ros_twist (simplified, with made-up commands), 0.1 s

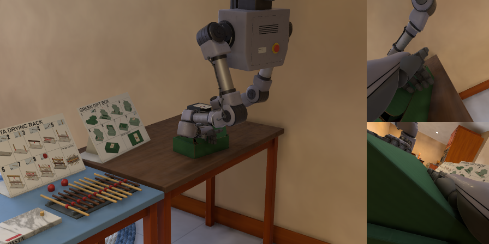R 364 -22 844, -27 47 -84, 14 88 45, 29, tips 56 104 73, 30 143 97, 5 153 102, -19 139 104, -44 122 85. L 211 44 880, 2 -51 -86, -23 83 -50, 0, tips 55 -104 74, 21 -55 125, 5 -55 126, -11 -55 122, -30 -55 109. Base. Camera -1566 1703 1707, 74 -61 -28, -64 -77 0

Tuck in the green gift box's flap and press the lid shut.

right_twist: {linear: {x: 0.002, y: -0.003, z: -0.012}, angular: {x: -0.04, y: -0.25, z: 0.00}}
right_gripper: {position: 0.029}
right_thumb: {thumb_x: 0.000, thumb_y: 0.000, thumb_z: 0.000}
right_index: {index_x: 0.000, index_y: 0.000, index_z: 0.000}
right_middle: {middle_x: 0.000, middle_y: 0.000, middle_z: 0.000}
right_ring: {ring_x: 0.000, ring_y: 0.000, ring_z: 0.000}
right_little: {little_x: 0.000, little_y: 0.000, little_z: 0.000}
left_twist: {linear: {x: -0.009, y: 0.000, z: -0.009}, angular: {x: 0.02, y: -0.22, z: 0.00}}
left_gripper: {position: 0.000}
left_thumb: {thumb_x: 0.000, thumb_y: 0.000, thumb_z: 0.000}
left_index: {index_x: 0.000, index_y: 0.000, index_z: 0.000}
left_middle: {middle_x: 0.000, middle_y: 0.000, middle_z: 0.000}
left_ring: {ring_x: 0.000, ring_y: 0.000, ring_z: 0.000}
left_little: {little_x: 0.000, little_y: 0.000, little_z: 0.000}
cmd_vel: {linear: {x: 0.000, y: 0.000}, angular: {z: 0.00}}
